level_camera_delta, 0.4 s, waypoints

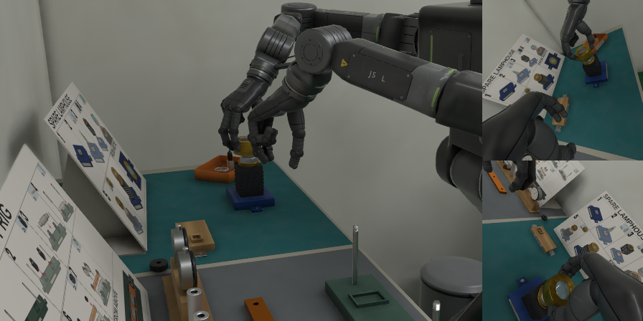R -3 333 1245, -1 100 0, -77 0 -64, 49, tips 15 15 125, 24 78 126, 6 79 125, -10 43 56, -22 42 51. L 56 296 992, 0 100 0, 73 0 -68, 43, tips 15 -17 124, 23 -76 125, 6 -76 125, -10 -40 66, -22 -40 60. Base. Camera 471, -1 29 96, 100 4 0

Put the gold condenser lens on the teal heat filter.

R504504501500500499485t501517498i499491499m500491498r500500500l501499501 L499501499500499500499t500500500i500500500m500501500r500500500l500500500 B500500500
